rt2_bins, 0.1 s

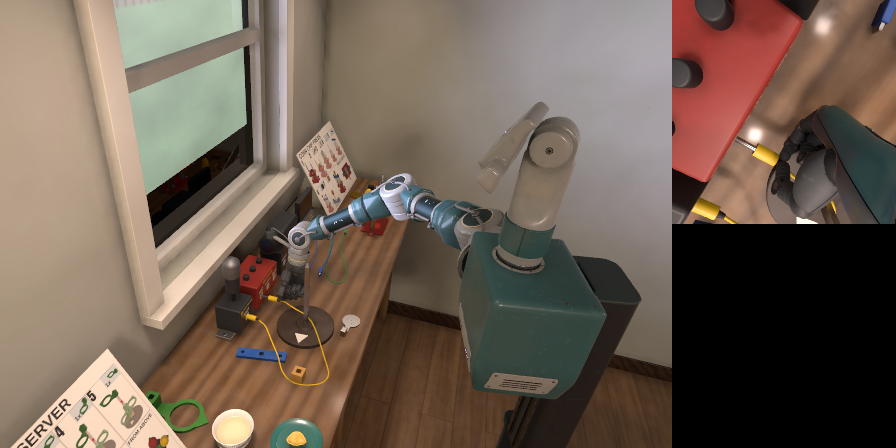R 528 -433 43, 28 72 -64, -14 -62 -77, 0, tips 17 36 107, 19 52 109, 6 44 68, -10 42 60, -21 41 54. Base. Camera 312 648 1006, 5 -85 -52, -99 -9 6

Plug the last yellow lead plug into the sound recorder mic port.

0 130 128 128 128 128 128 254 128 128 128 128 128 128 128 128 128 128 128 128 128 128 128 128 128 128
